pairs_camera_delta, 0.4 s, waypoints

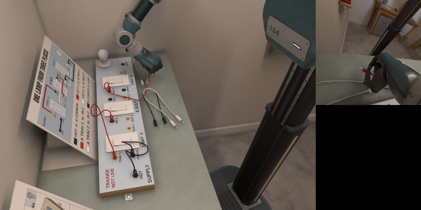R -25 -159 1168, 4 50 87, 96 22 -17, 0, tips 18 35 106, 19 56 108, 7 44 64, -10 42 57, -22 41 52. Base. Camera 787, 1 -69 -72

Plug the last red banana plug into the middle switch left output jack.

position x=-21 y=+10 z=-86 rotation rx=+10.6 ry=-13.6 rz=+17.9 grip=-1 thumb thumb_x=+0 thumb_y=+5 thumb_z=-2 index index_x=+1 index_y=-4 index_z=-3 middle middle_x=+0 middle_y=+0 middle_z=+0 ring ring_x=+0 ring_y=+0 ring_z=+0 little little_x=+0 little_y=+0 little_z=+0 | base forward=+0 left=+0 turn_left=+0.0
